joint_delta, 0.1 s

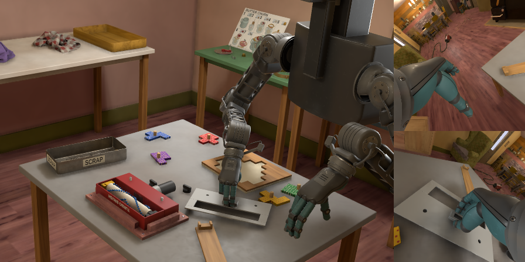R joints 1 37 -47 128 16 -63 17, 337 -57 33, 0 1 -100, 75 66 0, 17, tips 15 32 123, 24 64 125, 6 64 124, -10 41 57. L joints 7 43 16 122 45 -94 11, 479 417 263, 0 0 -100, -100 0 0, 96, tips 15 12 123, 21 -106 124, 4 -106 125, -13 -107 122. Torso joints 477. Base. Camera 1324 1178 947, -51 -76 -39, -84 54 6

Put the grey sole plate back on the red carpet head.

R525502517553531432507485t502525491i498486496m499488496r500500499
